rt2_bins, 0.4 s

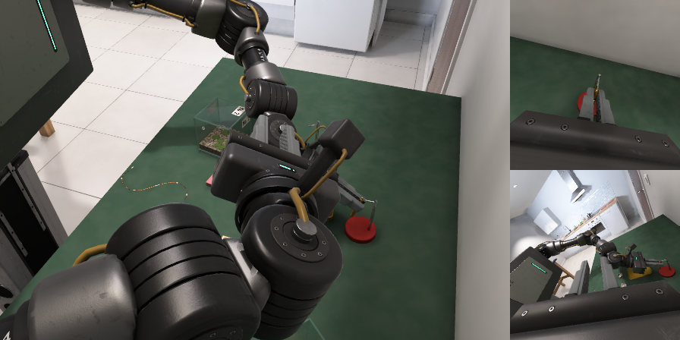R 564 -164 397, -17 97 -16, 91 9 -40, 22. L 699 48 80, 83 -14 -54, -16 -99 0, 7. Camera 621 -541 694, -15 72 -68, 98 19 -2

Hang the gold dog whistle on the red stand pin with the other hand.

0 128 128 128 128 128 128 205 135 127 125 128 128 128 255
